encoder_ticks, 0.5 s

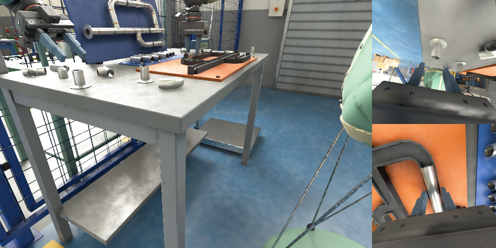R joints 113 43 -119 111 -79 73 -38, 728 -184 844, 0 0 -100, 98 17 0, 34. L joints 102 46 -112 85 136 -112 50, 731 322 880, -76 -13 -64, 17 -98 0, 46. Torso joints 504. Camera 182 568 943, 55 -72 -43, -79 -61 1
3335,2541,697,3313,1152,2873,1615,34,3208,2575,776,3020,3594,774,2615,46,504

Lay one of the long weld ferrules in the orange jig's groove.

3371,2543,698,3313,1185,2893,1627,34,3192,2574,771,3017,3581,788,2603,46,503
